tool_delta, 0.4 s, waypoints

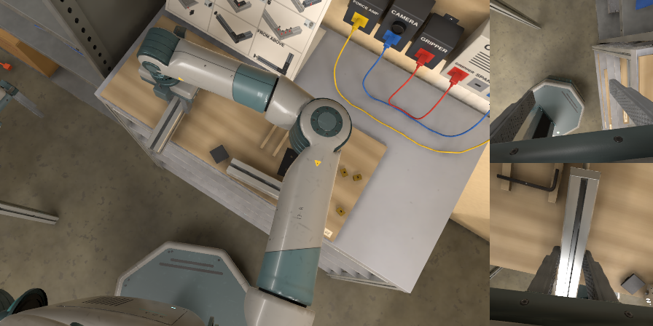R -154 956 388, 0 100 -1, 89 0 -45, 38. L -480 827 257, 0 100 0, 56 0 83, 128. Base. Camera 1867, 1 97 24, 100 -1 0

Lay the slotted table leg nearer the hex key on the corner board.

R493480498499501422490 L500500500 B500500500
